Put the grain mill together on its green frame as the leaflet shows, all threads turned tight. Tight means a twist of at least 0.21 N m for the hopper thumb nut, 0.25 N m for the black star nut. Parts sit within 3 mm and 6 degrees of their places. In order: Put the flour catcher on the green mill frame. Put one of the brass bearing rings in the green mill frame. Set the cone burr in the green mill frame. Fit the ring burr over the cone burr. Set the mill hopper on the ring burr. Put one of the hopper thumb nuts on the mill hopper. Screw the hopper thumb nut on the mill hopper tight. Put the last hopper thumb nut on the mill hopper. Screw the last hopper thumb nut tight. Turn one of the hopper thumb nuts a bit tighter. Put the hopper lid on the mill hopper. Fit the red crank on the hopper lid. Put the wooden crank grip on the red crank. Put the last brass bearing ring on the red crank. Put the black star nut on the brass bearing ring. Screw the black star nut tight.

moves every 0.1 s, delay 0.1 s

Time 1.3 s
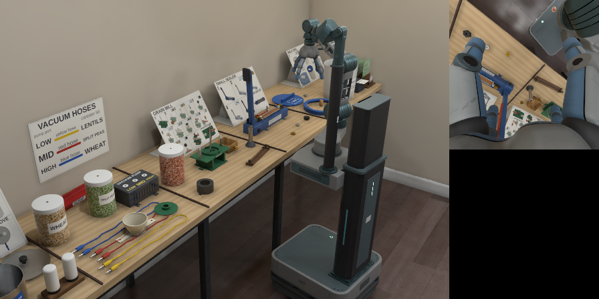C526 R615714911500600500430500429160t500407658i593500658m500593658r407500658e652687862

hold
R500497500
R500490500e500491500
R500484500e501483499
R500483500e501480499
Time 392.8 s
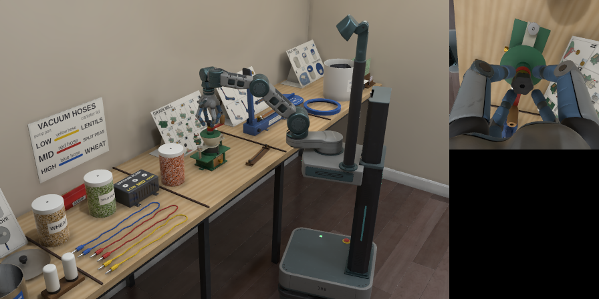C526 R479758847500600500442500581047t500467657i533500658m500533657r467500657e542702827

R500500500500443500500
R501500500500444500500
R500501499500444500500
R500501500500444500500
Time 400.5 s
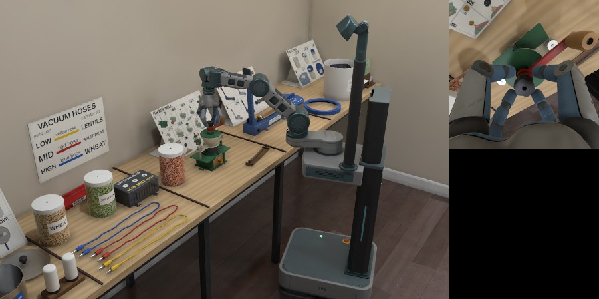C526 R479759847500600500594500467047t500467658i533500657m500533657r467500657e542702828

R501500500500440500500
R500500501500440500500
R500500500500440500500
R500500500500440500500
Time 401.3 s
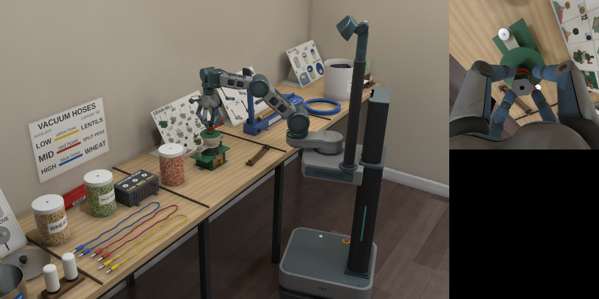C526 R479759847500600500517500599047t500467658i533500657m500533657r467500657e542702827

R501500501500440500500
R500500500499440500500
R500500499500440500500
R501500501500440500500
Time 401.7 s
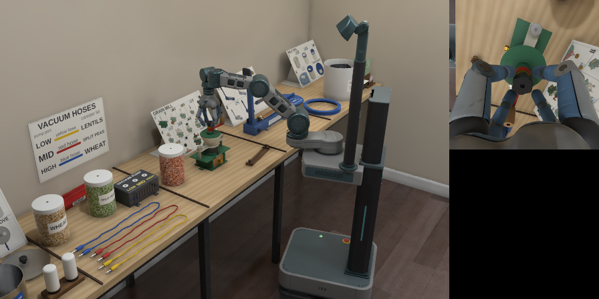C526 R479759847500600500435500576047t500467658i533500657m500533657r467500657e542703826

R500500500500440500500
R500501500500440500500
R500500500500441500500
R501500500500441500500
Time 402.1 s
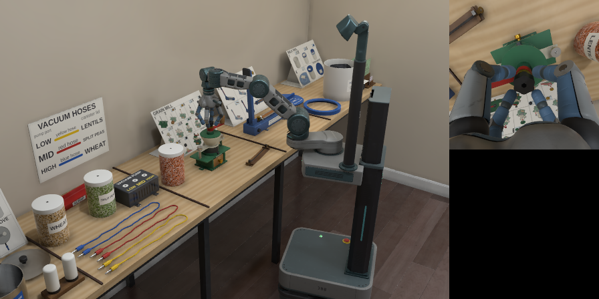C526 R479759847500600500400500499047t500467658i533500657m500533657r467500657e542703825

R501500500500440500500
R500500500500440500500
R500500500501441500500
R500500501500441501500
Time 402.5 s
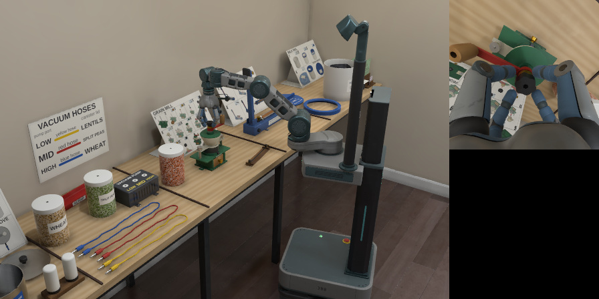C526 R479759847500600500436500423047t500467658i533500657m500533657r467500657e544702823

R500500500500440501500
R500500499500440500500
R500499500500446500500
R500499501500468500500
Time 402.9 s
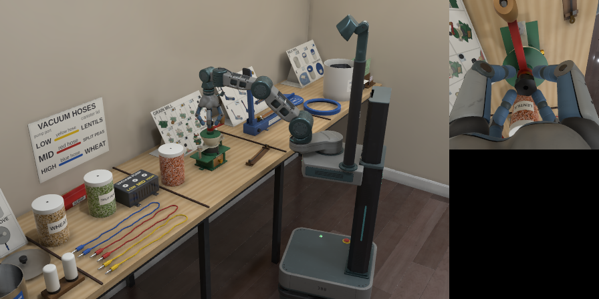C526 R479759847500600500518500402047t500467658i533500657m500533657r467500657e546702823

R500499500500489500500
hold
hold
Rt500506500i495500500m500495500r504500500
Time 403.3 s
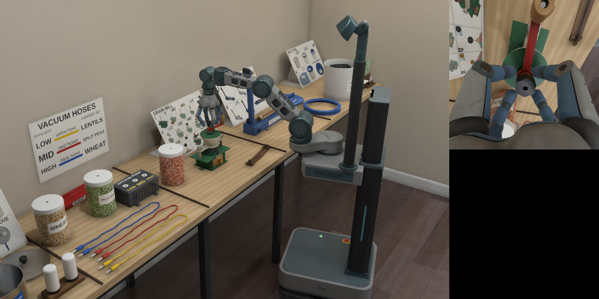C526 R479759847500600500536500407047t500467658i533500657m500533657r467500657e546702823

hold
Rt500506500m500495500r504500500
Rt500506500i495500500m500495500r504500500
Rt500506500i495500500m500500499r504500500
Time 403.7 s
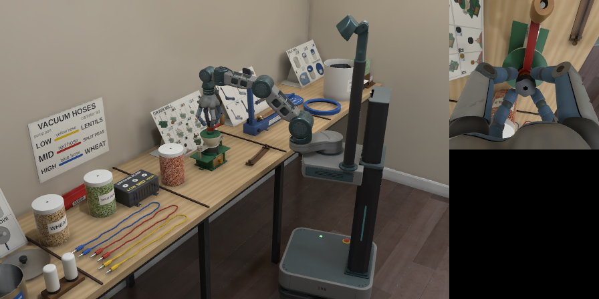C526 R479759847500600500536500407037t500474658i528500657m500529658r471500657e546702823

Rt500506500i495500500m500501500r504500500
Rt500501499i501500499r504500500
Rt500500499i501500499r505500500
Rt500507497i491500496m500492497r506500497
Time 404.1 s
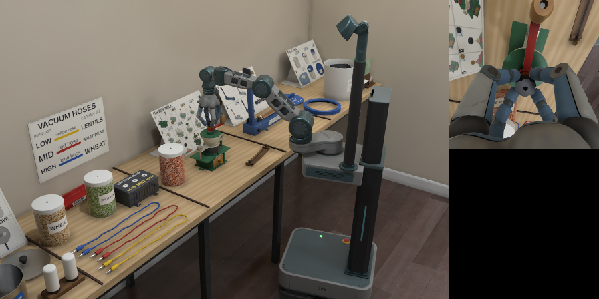C526 R479759847500600500535500407034t500477658i528500657m500530658r475500658e546702823

Rt500514495i479500492m500481493r515500493
R500500500500504500500t500517493i475500489m500477490r519500490
R500500500500522501500t500515493r519500490
R500500500500541500500m500479490
R500500499500550500500t500516492i475500488m500476489r522500489
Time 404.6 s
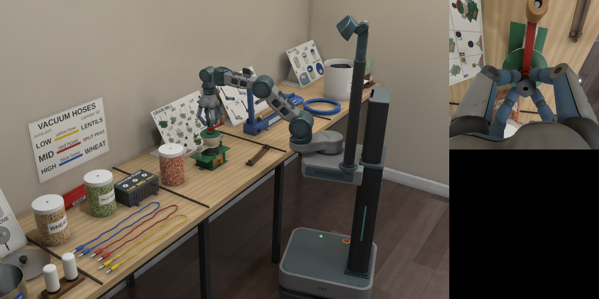C526 R480759847500600500515500401030t500479657i525500657m500528657r476500657e545703822

R499500500500552500500t500518491i472500486m500474487r524500487
R498500499501552500500t500520489i469500483m500471484r527500485
R498500500501552500500
R497499500500552500500
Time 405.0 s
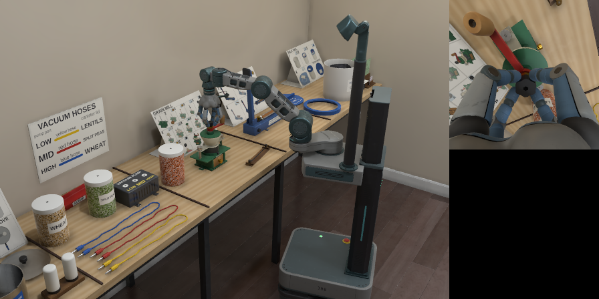C526 R480759847501600500444500417029t500479657i525500657m500528657r477500656e544702822

R497499500500552501500
R497499501501552501500
R496499501501552501500
R496499501500552501500
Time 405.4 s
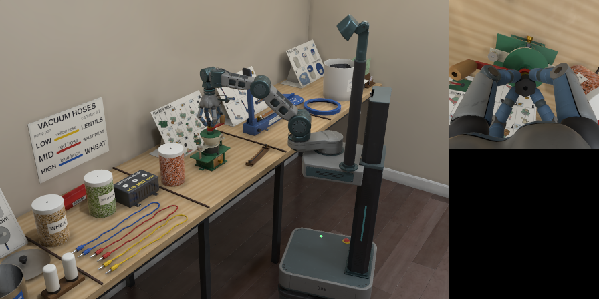C526 R480759847501600500402501478029t500479657i525500657m500527657r477500657e543702824

R496499502500552501500m501472485
R496499502501552500500
R496499503501552500500
R496499504501552501500
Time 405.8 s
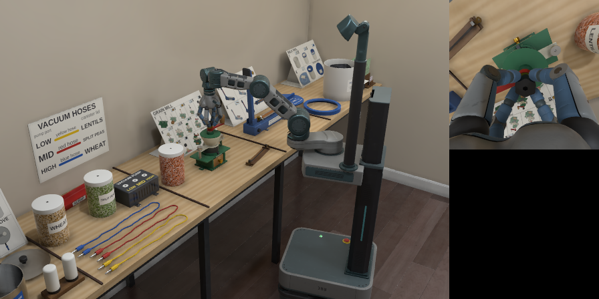C526 R480759846501600500413501550029t500479657i525500657m500527657r476500657e542702825

R496499505501552501500m501472485
R497499505501552501500m501472485
R497499506501549501500m501472485r527499484
R498499506501537501500m501472485r527499484
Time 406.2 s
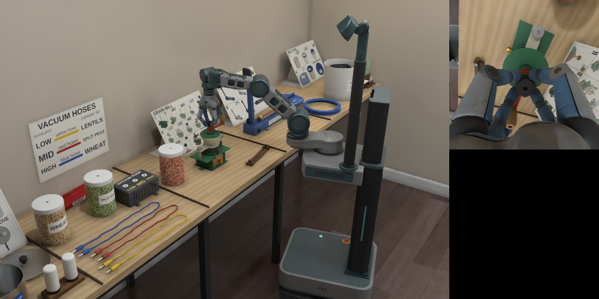C526 R480759846501600499470501595029t500479657i525500657m500527657r476500657e541703826

R498499506501524501500m501472485r527499484
R498499506501518501500i470499483m501472485r527499484
R499499506501517500500m501472485r527499484
R499499506501517500500i471499483m501472485r528499484
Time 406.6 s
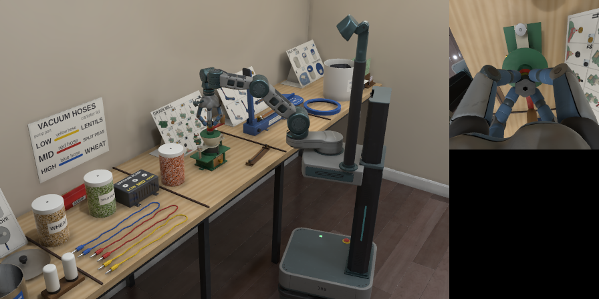C526 R480759846500600500505500600029t500479657i524500657m500527657r476500657e541703827

R499499507500517501500i470499483m501472485r528499484
R499499507500517501500i471499484m501472485r528499484
R499499506501517500500i471499484m501472485r528499484
R500499506501517500500i471499484m501472485r528499484
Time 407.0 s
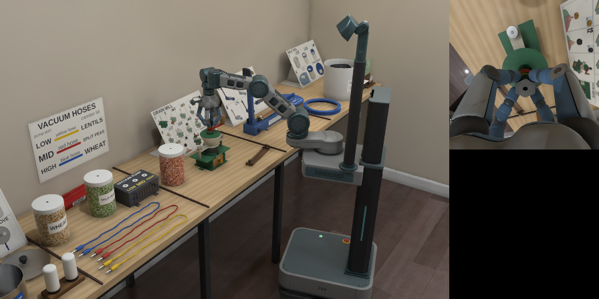C526 R479759846500600499527501596029t500479657i524500657m500527657r476500657e541703827

R500499506501517501500i471499484m501472485r528499484
R500499506501518501500i471499484m501472486r528499484
R500499506501516500500i471499484m501472486r528499484
R500499506500511500500i471499484m501472486r528499484
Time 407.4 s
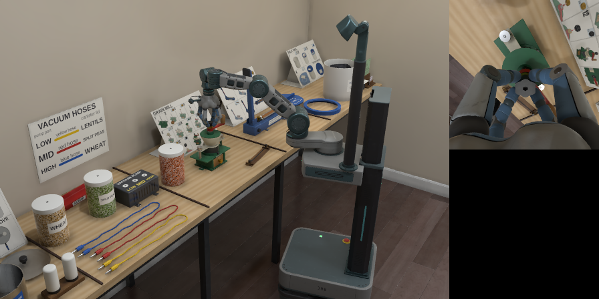C526 R479759846500600500548500588029t500479657i524500657m500527657r476500657e541703827

Ri471499484m502472485r528499484
Ri471499484m502472485r528499484
Ri471499484m502472485r528499483
R500500501500500500500i471499484m502472485r528499483
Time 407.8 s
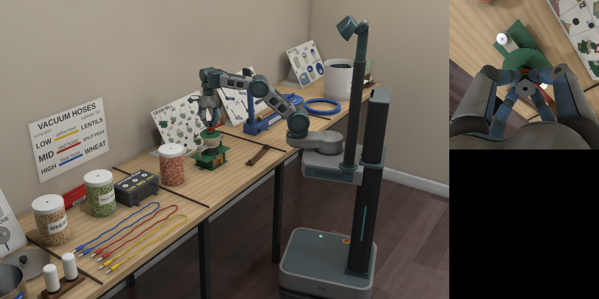C526 R479759846500600499553501585029t500479657i524500657m500527657r476500657e541703827

Ri471499484m502472485r528499483
Ri471499484m502472485r528499484
Ri471499484m502472485r528499484
Ri471499484m502472485r528499484
R500500500500500500500i471498484m502472485r528499484
Ri471498484m502472485r528498484
